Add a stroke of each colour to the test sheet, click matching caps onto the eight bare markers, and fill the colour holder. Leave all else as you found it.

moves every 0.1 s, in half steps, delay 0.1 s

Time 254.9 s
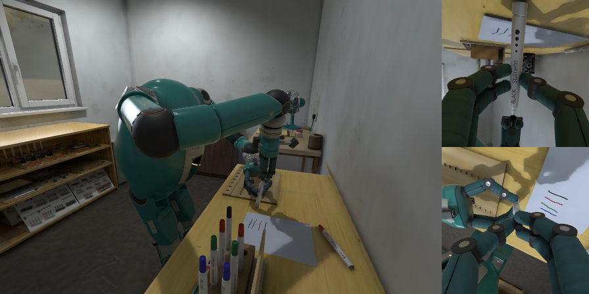C516 R533564398500595532501532405000t500491645i512507646m488507647e469519342 L533584407501534406600500501007t500512645i512488646m488488646e525573537

R500518508
R500518506
R500514504
R500508504
hold
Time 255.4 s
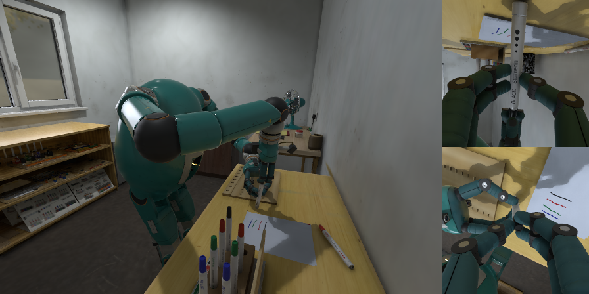C516 R533569400500595531501531405000t500491645i512507646m488507647e470522343 L533584407501534406600500501007t500512645i512488646m488488646e525573537

hold
hold
Rt500502499m500496498
Rt500498500i500503500m500502499
Rt500493500i500508500m500507499
Rt500492500i500510500m500509499
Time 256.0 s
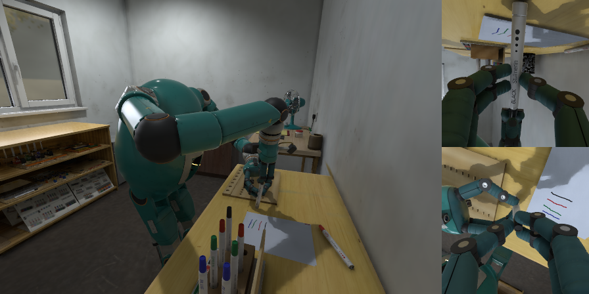C516 R533569400500595531501531405002t500490645i512508646m488508647e470522343 L533584407501534406600500501007t500512645i512488646m488488646e525573537

Rt500493500i500509500m500509500
hold
Ri500502500m500502500
hold
R502504500t500495500i500504500m500504500
R502512502502500500500
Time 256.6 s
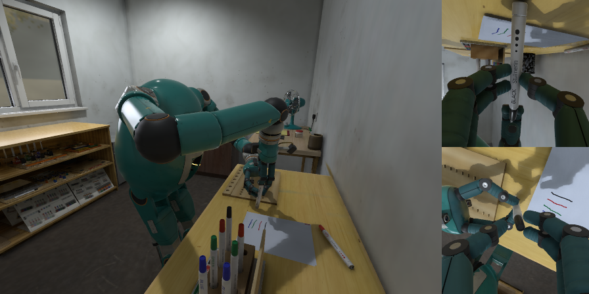C516 R533569400500595531501531405019t500482645i512518646m488517646e470522343 L533584407501534406600500501007t500512645i512488646m488488646e525573537

R500526506504500500500m500504500e496508500
R500538508506500500500
R502548512506500500500
R502560518504500500500
R502560520
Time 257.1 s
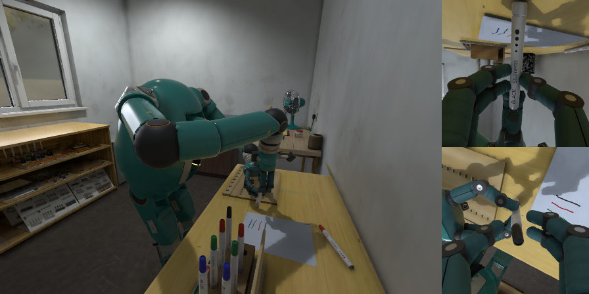C516 R533577402500594535501535406027t500477645i512521646m488522646e470526343 L533584407501534406600500501007t500512645i512488646m488488646e525572537

R500554520
R500544518
R500534514
R502524508
R500518506
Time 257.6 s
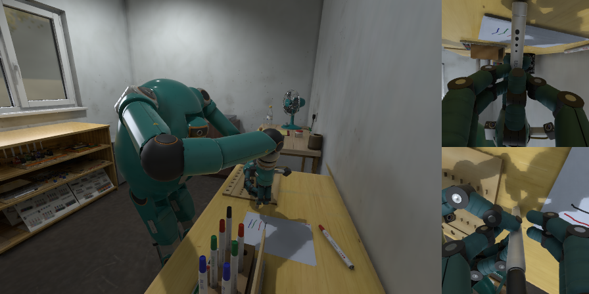C516 R534590407500593535501535407028t500477645i512521646m488522646e471533346 L533584407501534406600500501007t500512645i512488646m488488646e525572537

R498520508
R498524508
R498526508
R496530508
R494526508
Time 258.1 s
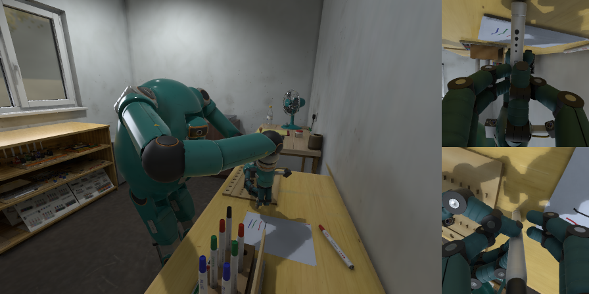C516 R535591407502594535501535406028t500477645i512521646m488522646e471534346 L533584407502534406600500502007t500513645i512488646m488488646e525572537

R494520506
R494506500
R496490494 L500504500
R498470488
R500448484
R500444482
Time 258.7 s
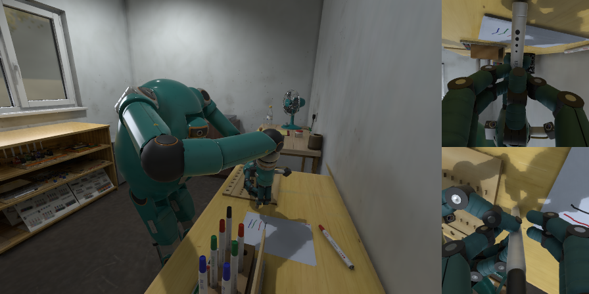C516 R534590406500594535501535406028t500477645i512521646m488522646e471532345 L533584407501533406600500501007t500513645i512488646m488488646e525573537

R500452484
R500466488t500505500i500496500m500495500
R500478492
R500488496t500501500i500500501m500500501
Rt500504499i500497499m500497499
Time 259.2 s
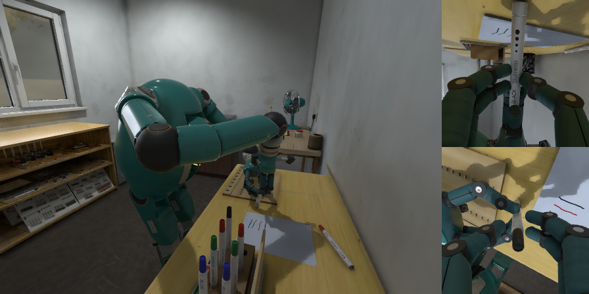C516 R534577402501594535501535406022t500480645i512519646m488519646e469527343 L533584407501534406600500501007t500513645i512488646m488488646e525572537

Rt500501500i500498500m500499500
Rt500503499m500497499
Rt500502500i500498500m500498500
Rt500504500i500496500m500496500
Rt500503501
Rt500503500i500496500m500496500
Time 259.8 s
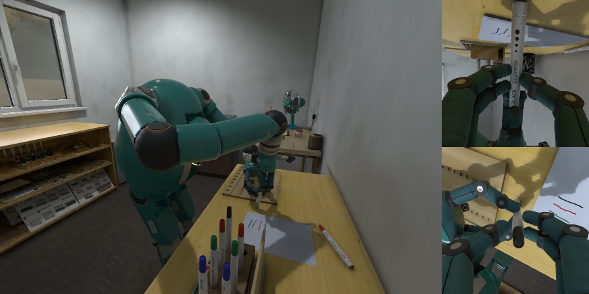C516 R534576402500593535501535407015t500484645i512516646m488516646e470526343 L533584407501534406600500501007t500513645i512488646m488488646e525572537

Rt500504500i500496500m500496500
Rt500505500i500496500m500496500
Ri500496500m500496500
Rt500499500i500496500m500501500
Rt500501500i500499500m500499500
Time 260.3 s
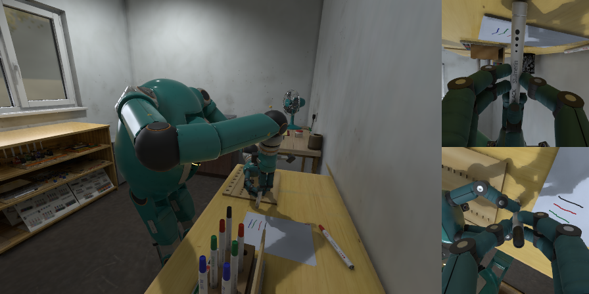C516 R534576402500593536501536407006t500488646i512510647m488512647e470526343 L533584407501534406600500501007t500513645i512488646m488488646e525572537

Rt500505498i500498499m500496498
hold
Rm500496499
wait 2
Lt500488495i500511496m500510496
L500504504t500499500i500501500m500501500
Ri500498499 L500502506t500501500i500499500m500499500
L502502506t500502500i500497500m500497500
R500498494 L502500508502500500500t500503499i500496499m500496499
R500494484 L502496512
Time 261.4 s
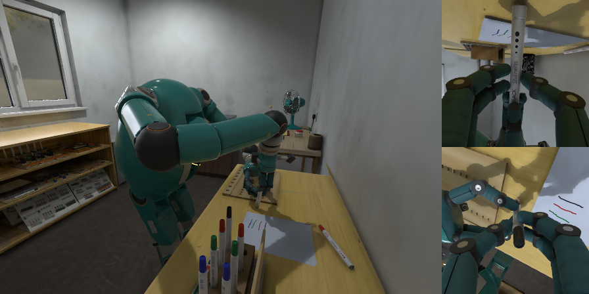C516 R534576402500593536501536407005t500489646i512510646m488511647e470526343 L533585408501534406600500501012t500515646i512486646m488486646e525572538

R496484468498502500500 L504488522506500500500t500503500i500497500m500497500
R492476454494504502500i500497499m500496498e480470484 L508480532512500500500
R482468440486510502500 L516470542520500500500
R472462428478514504500t500505498 L520468550526500500500m500499501
R462456418472518504500 L526460552532500500500t500501500
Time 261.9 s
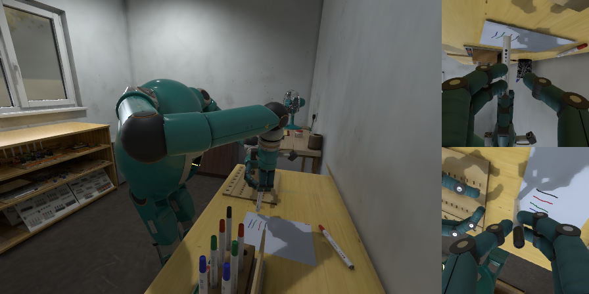C516 R531570390501596529496529404005t500489645i512510646m488511647e465521340 L536580416502545411600500502019t500518645i512483646m488483646e529568543

R458454414470520504500 L530460554538500502500
R458456414470520506500 L532460556540500502500i500499500
R460462412470518506500m500495499 L532466556540502502500
R462472410476514504500 L532474558538502502500e532430502
R462484410486510504500 L534482560538500502500e524440502
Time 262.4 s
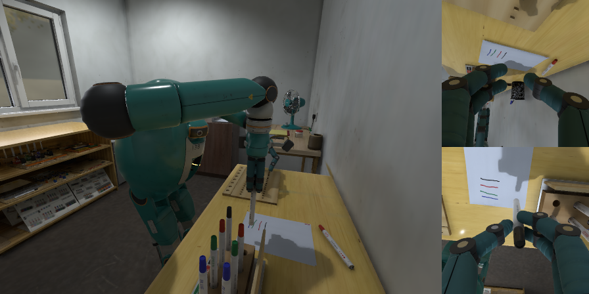C516 R520559367500600502478502402004t500489645i512510646m488511647e453508336 L544571432501572431600500501020t500519645i512482646m488482647e542547546

R468498420492504502500 L534492562540500502500
R476504434 L534498560540500500500
R486506454 L532502556534500500500
R492504474 L526502548528500502500
L518502534522500502500
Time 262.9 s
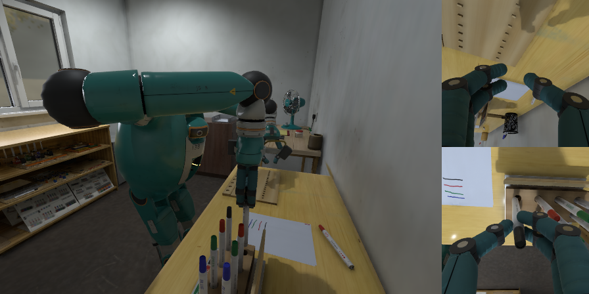C516 R513559349499600498476497403004t500489645i512510646m488511647e441504334 L553570448501591458600500501020t500519645i512482646m488482647e547533547

L512502520514500500500
R500500500 L506502510508500500500
hold
L500500500
hold
hold
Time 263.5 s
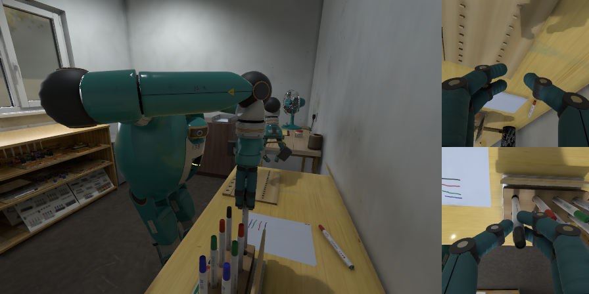C516 R513559348499600497476497403004t500489645i512510646m488511647e441504334 L555570452500594467600500501020t500519645i512482646m488482647e548529546

R500502500
R500504500
R500508498
R500510498
R500512500
R500514500
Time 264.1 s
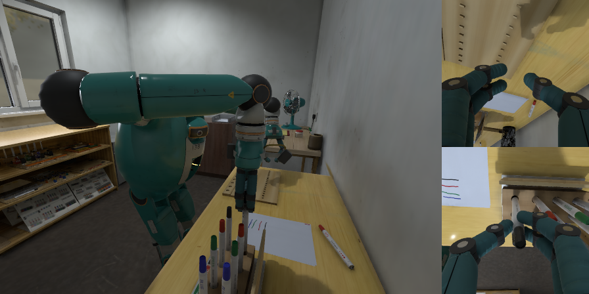C516 R513560348499600497476497403004t500489645i512510646m488511647e441504334 L555570452500594467600500501020t500519645i512482646m488482647e548529546

R500516500
R500514500
R500510500
R502506500
R502504500
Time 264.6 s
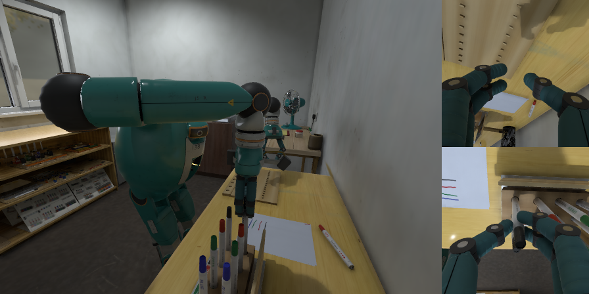C516 R513564348499600497476497403004t500489645i512510646m488511647e441505334 L555570452500594467600500501020t500519645i512482646m488482647e548529546

hold
hold
hold
R500504500
R500508500
R500516500500502502500
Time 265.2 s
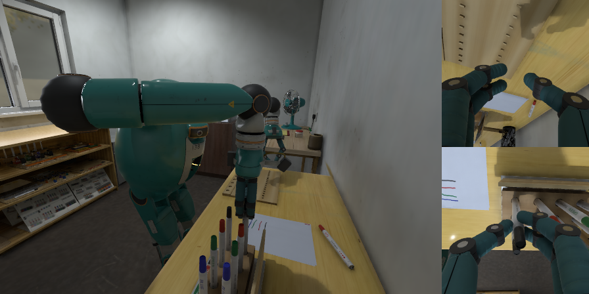C516 R513565348499600497476497403004t500489645i512510646m488511647e441506334 L555570452500594467600500501020t500519645i512482646m488482647e548529546

R500522500
R502524502500500502500
R502524502
R502518500
R500512500498500502500t500503499i500498499m500496498
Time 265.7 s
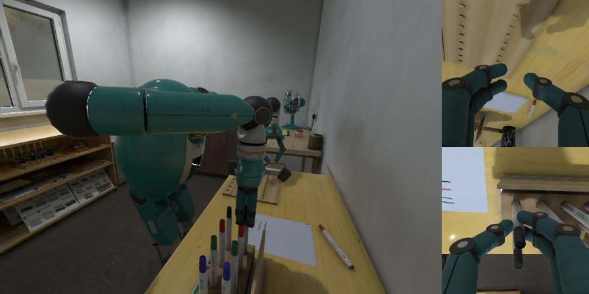C516 R513571348497600497475497403004t500489645i512510646m488511647e442508334 L555570452500594467600500501020t500519645i512482646m488482647e548529546

R500508500t500501500i500499500m500499500
R500506500500500500500t500499500i500501500m500501500
R500502498t500498500i500502500m500502500
R500498496t500497500i500504500m500504500
R500492496t500496500i500505500m500505500
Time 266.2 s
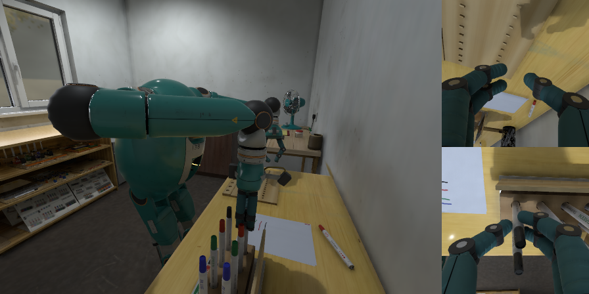C516 R513572348497600497475496403007t500488646i512511646m488513647e443509334 L555570452500594467600500501020t500519645i512482646m488482647e548529546

R498486496t500494500i500506500m500505500
R498482498
R500478500
R500466500m500500499
R498452500
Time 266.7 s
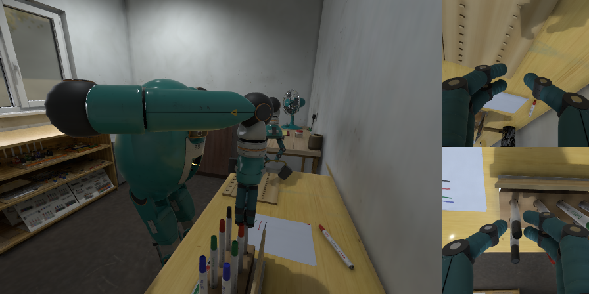C516 R513567347497600497475496403019t500481646i512517646m488518647e442507334 L555570452500594467600500501020t500519645i512482646m488482647e548529546

R486444506e488470502
R472440516
R452444526
R434452536
R420454544
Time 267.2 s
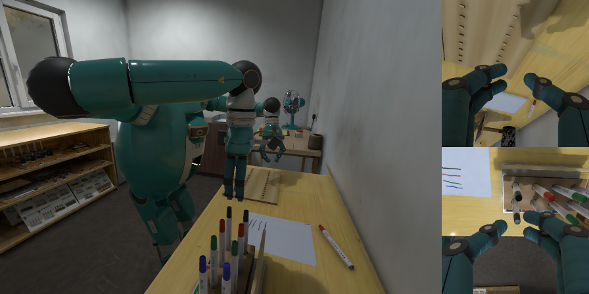C516 R505553352497600497475496403019t500481646i512518646m488517646e437500334 L555570452500594467600500501020t500519645i512482646m488482647e547529546

R416456548
R420462546
R428468540
R448476530
R468484520
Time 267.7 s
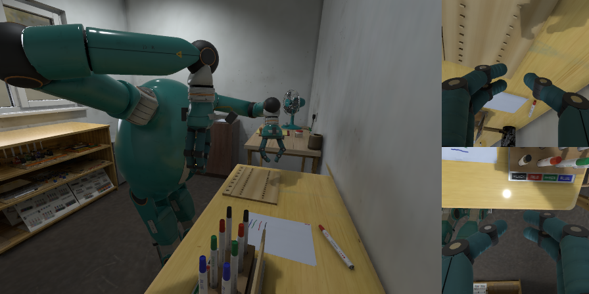C516 R485542363497600496475496403019t500481646i512518646m488517646e418487338 L555570452500594466600500501020t500519645i512482646m488482647e547529546

R484492510
hold
hold
hold
hold
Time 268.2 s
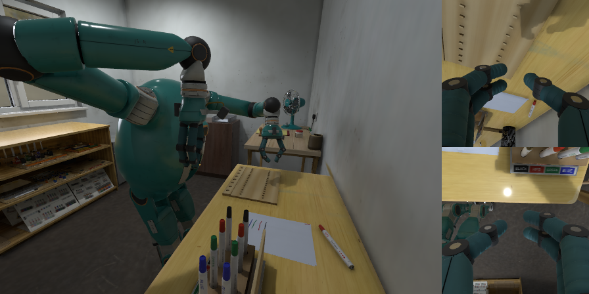C516 R482541365497600497475496403019t500481646i512518646m488517646e414485340 L555570452500594467600500501020t500519645i512482646m488482647e547529546

hold
hold
hold
hold
hold
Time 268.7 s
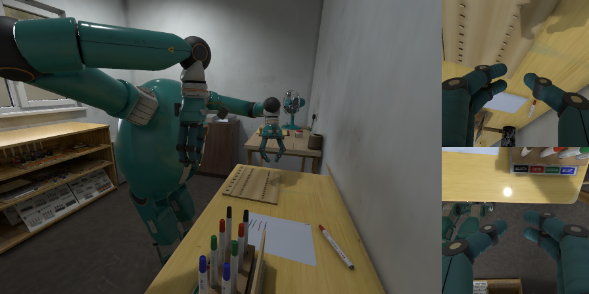C516 R482541365497600497475496403019t500481646i512518646m488517646e414485340 L555570452500594467600500501020t500519645i512482646m488482647e547529546

done
